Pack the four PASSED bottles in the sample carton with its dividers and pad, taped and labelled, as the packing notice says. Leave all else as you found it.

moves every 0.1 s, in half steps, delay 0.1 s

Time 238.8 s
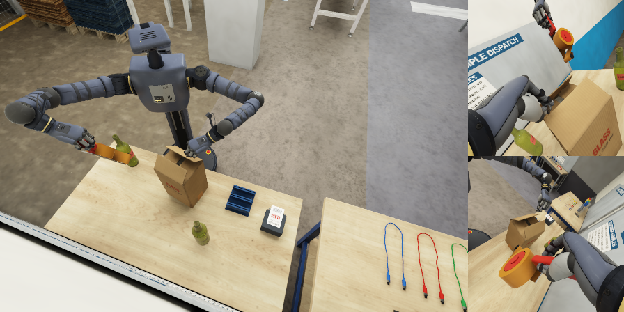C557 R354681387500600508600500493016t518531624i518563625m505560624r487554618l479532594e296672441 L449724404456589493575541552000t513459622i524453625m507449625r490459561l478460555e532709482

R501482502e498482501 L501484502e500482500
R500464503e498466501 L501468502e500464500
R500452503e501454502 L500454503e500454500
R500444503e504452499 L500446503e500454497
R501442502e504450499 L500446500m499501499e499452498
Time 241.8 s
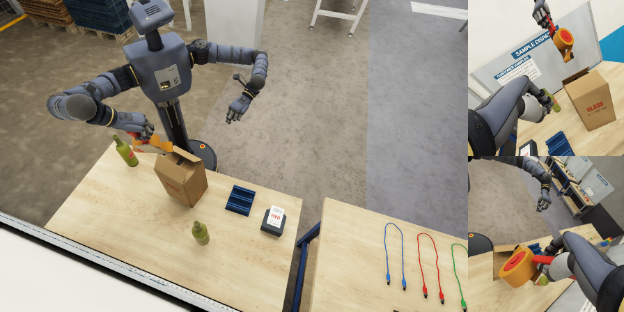C557 R422658382497600507592500539016t518531624i518563625m505560624r487554618l479532594e342648405 L499700440464589473543541580000t513459622i523453625m506450625r490459561l478460555e538685543

Li501498500 B500500582
B500500581
B500500580
B500500577
B500500573
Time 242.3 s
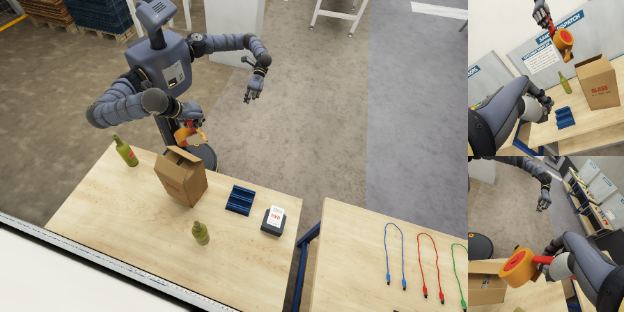C557 R465658396495600506576500565016t518531624i518563625m505560624r487554618l479532594e381648394 L520700475474589464517541589000t513459622i524453625m506450625r490459561l478460555e526685585

B500500568
B500500563
B500500557
L499500498 B500500549
R497496500 B500500541
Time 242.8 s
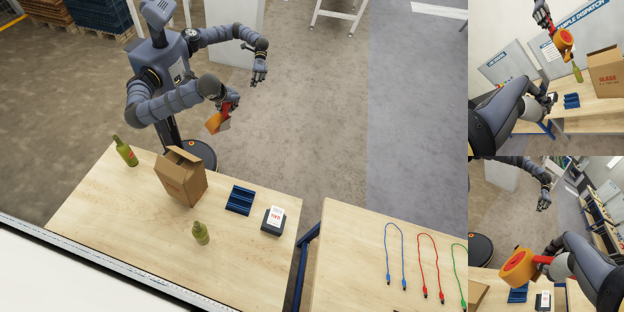C557 R494658416493600504558500581016t518531624i518563625m505560624r487554618l479532594e415648394 L529700506483589458495542591000t513459622i524453625m506450625r490459561l478460555e507685615

R496496498 L498500497 B500500534
B500500526
R496498498 B500500516
R496498498 L499498498 B500500507
B502500501
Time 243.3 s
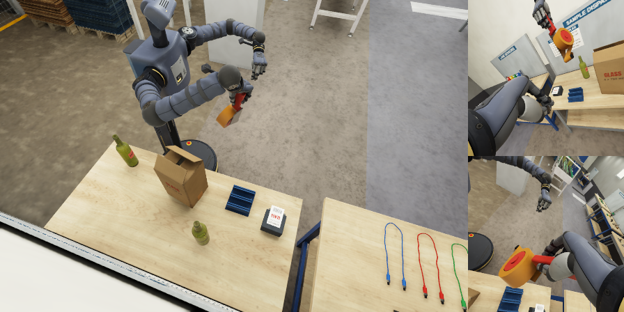C557 R504658426493600504550500587016t518531624i518563625m505560624r487554618l479532594e430648396 L530700518487589457486542590000t513459622i524453625m506450625r490459561l478460555e496685627

B507500499
B512500499
Li500498500 B518500500
B524500500
B529500500
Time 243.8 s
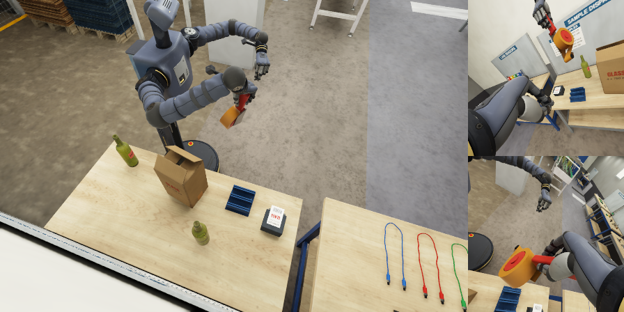C557 R509658424493600504550500587016t518531624i518563625m505560624r487554618l479532594e435648395 L535700516488589457486542590000t513459622i523453624m506450625r490459561l478460555e500685625

B534500499
B539500499
Lt500498499 B543500500
Lm500501500 B547500500
B552500500
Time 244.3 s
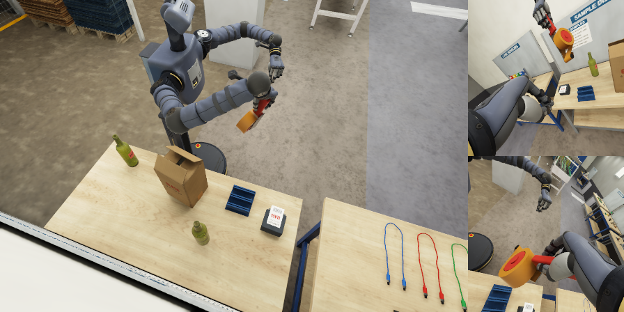C557 R529658417493600504550500587016t518531624i518563625m505560624r487554618l479532594e453648389 L555700510487589457486541590000t513459622i523453624m506450625r490459561l478460555e519685619

B556500499
B559500499
B562500499
B564500500
Lm500501499 B567500500
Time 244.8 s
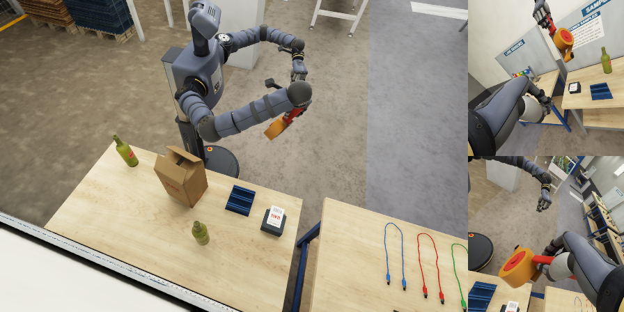C557 R559658407493600504550500587016t518531624i518563625m505560624r487554618l479532594e482648379 L586700500487589457486541590000t513460622i523453624m506450625r490459561l478460555e548685610

B569500500
L500500500 B570500499
B570500499
Li501497501 B571500499
B572500500
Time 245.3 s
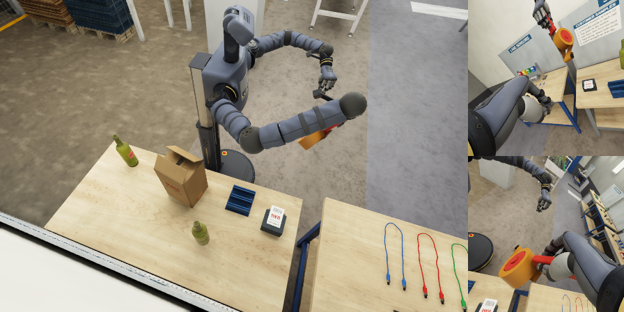C557 R595658395493600504550500587016t518531624i518563625m505560624r487554618l479532594e517648368 L622700488487589457487541590000t513460622i523453624m506450625r490459561l478460555e584685598

B571500500
Li501498500 B570500499
B569500499
B567500499
B564500500
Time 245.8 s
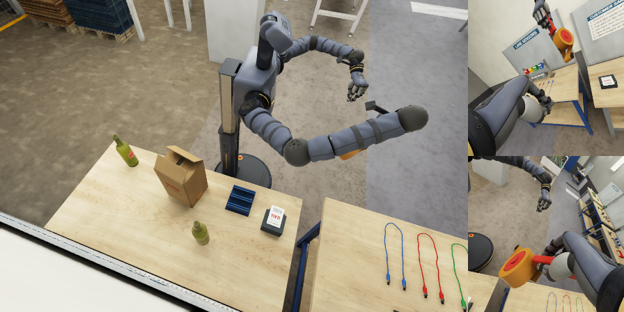C557 R632658383493600504550500586016t518531624i518563625m505560624r487554618l479532594e554648356 L658700475487589457487541590000t513459622i523453624m506450625r490459561l478460555e621685586

B562500500
B559500500
B556500499
B552500499
B548500500
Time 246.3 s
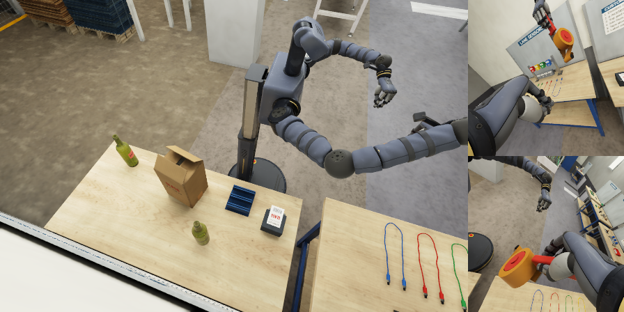C557 R662658373493600504550500586016t518531624i518563625m505560624r487554618l479532594e585648345 L689700465487589457487541590000t513459622i523453624m506450625r490459561l478460555e653685575

B544500500
B539500500
B534500500
B529500500
B524500499
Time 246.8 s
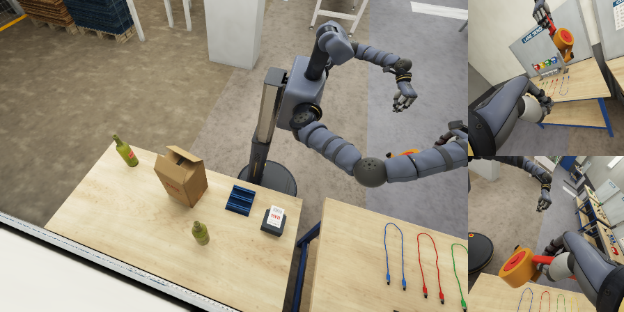C557 R683658366493600504550500586016t518531624i518563625m505560624r487554618l479532594e607648338 L710700458487589457487541590000t513459622i523453624m506450625r490459561l478460555e674685568

B519500499
B513500500
B507500500
hold
B500500496
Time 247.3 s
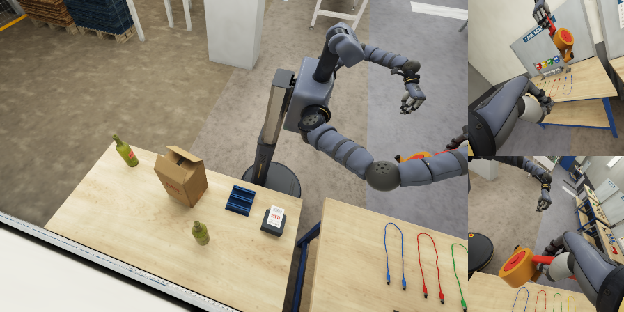C557 R690658363493600504551500586016t518531624i518563625m505560624r487554618l479532594e616648335 L717700455487589457487541590000t513459622i523453624m506450625r490459561l478460555e683685565

B500500491
B500500484
R500498497 Li500498501 B500500478
R499498496 L500500497t499498500 B500500472
Li500499500 B500500467
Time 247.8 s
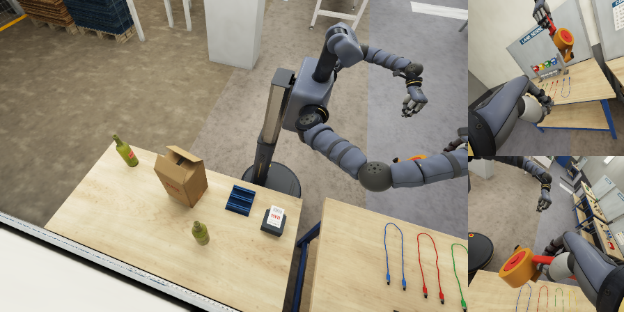C557 R684658358493600504555500583016t518531624i518563625m505560624r487554618l479532594e610648334 L716700449485589458492542591000t513459622i523452625m506450625r490459561l478460555e688685560

B500500462
R496496501500502500500 B500500457
L497500500 B500500452
L499500498 B500500447
B500500442
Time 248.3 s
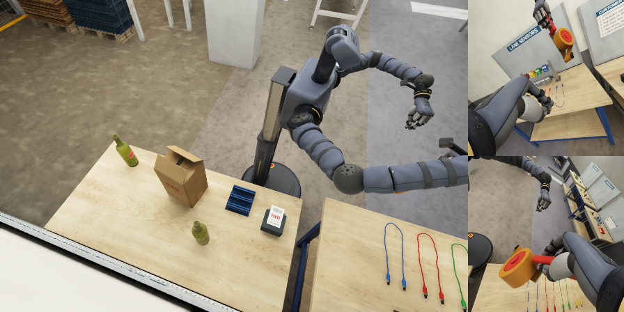C557 R666658343494600505568500573016t518531624i518563625m505560624r487554618l479532594e590648331 L712700428478589461506542591000t513460623i523454624m506450625r490459561l478460555e701685544

B500500438
B500500435
B500500431
R497496502 B500500427
L497498500500502500500 B500500424
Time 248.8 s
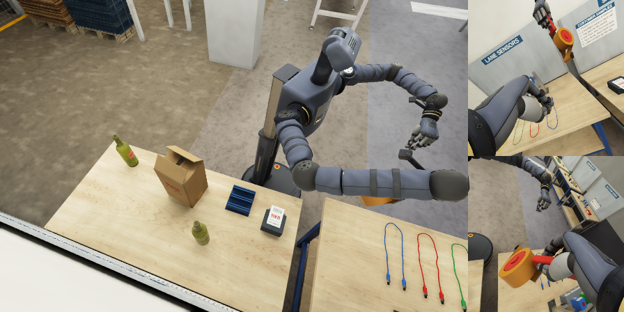C557 R633658327496600507584500554016t518531624i518563625m505560624r487554618l479532594e558648334 L699700398469589467528541586000t513460623i523454624m506450625r490459561l478460555e716685514

B500500422
B500500420
B500500418
B500500416
B500500415
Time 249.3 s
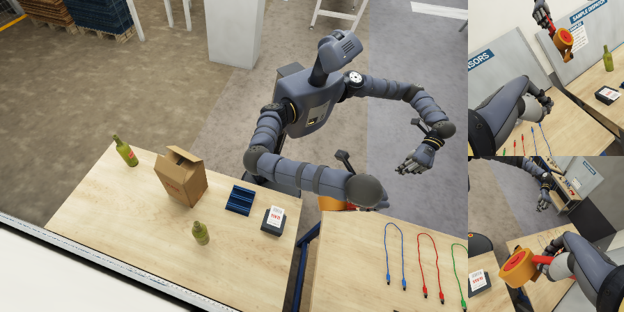C557 R590658319498600508596500526016t518531624i518563625m505560624r487554618l479532594e520648348 L673700367461589479554541574000t513460623i523454624m506450625r490459561l478460555e725685473

B500500414
B500500414
B500500414
R500496503 B500500415
R500496503 B500500415
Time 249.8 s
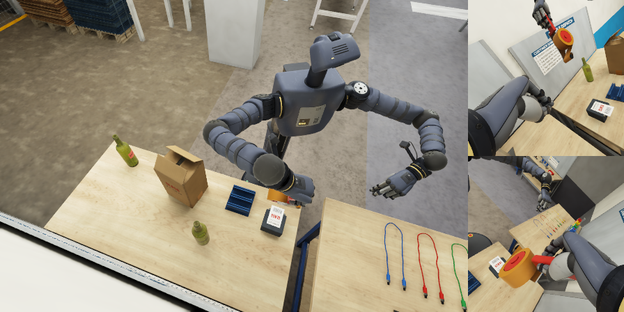C557 R543658325500600508600500494016t518531624i518563625m505560624r487554618l479532594e487648375 L637700344456589492574541553000t513460623i523454624m506450625r490459561l478460555e720685428

B500500416
B500500418
B500500421
B500500423
B500500425
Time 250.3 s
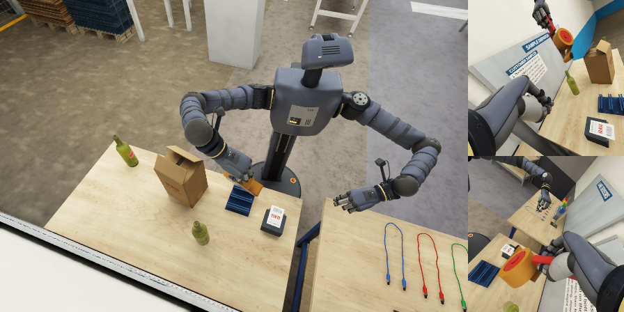C557 R502658345503600507593500464016t518531624i518563625m505560624r487554618l479532594e464648410 L598700334456589506587541527000t513460623i523454624m506450625r490459561l478460555e702685388

B500500429
B500500433
B500500436
L503500500 B500500440
B500500445
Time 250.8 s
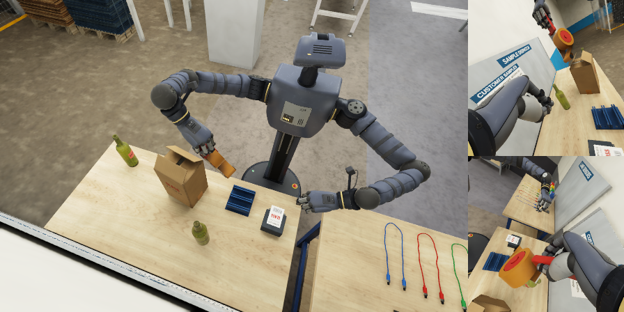C557 R474658370505600506581500441016t518531624i518563625m505560624r487554618l479532594e454648444 L564700335459589517591541504000t513460623i523454624m506450625r490459561l478460555e678685360

R503496500 B500500449
B500500454
L504500502 B500500459
B500500464
R504496499 B500500469
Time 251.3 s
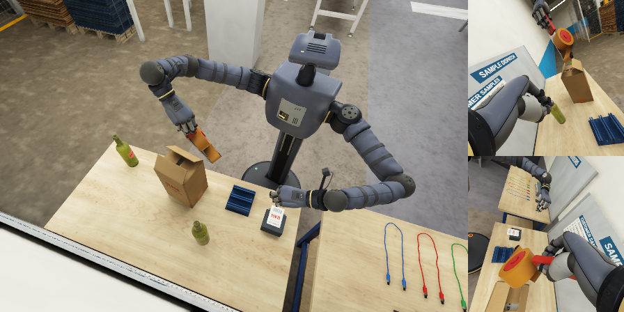C557 R460658392506600505569500428016t518531624i518563625m505560624r487554618l479532594e452648469 L541700341462589524590541488000t513460623i523454624m506450625r490459561l478460555e657686344

B500500475
L503498498500498500500 B500500481
B500500487
R503498498 L504500499 B500500493
hold
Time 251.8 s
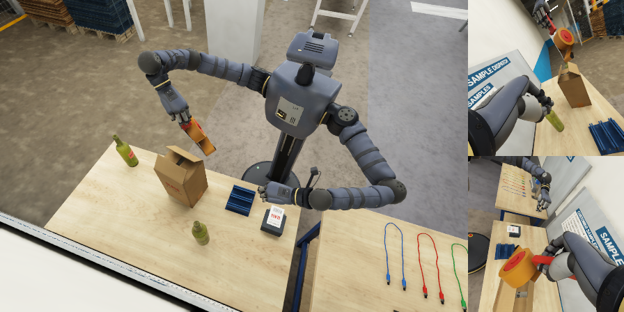C557 R454658401506600505563500423016t518531624i518563625m505560624r487554618l479532594e453648480 L532700344464589527589541482000t513460623i523454624m506450625r490459561l478460555e646685339

hold
hold
R501496502
hold
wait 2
R499492521500498503500 L481504505503496500500t500500499i501496501m500499500
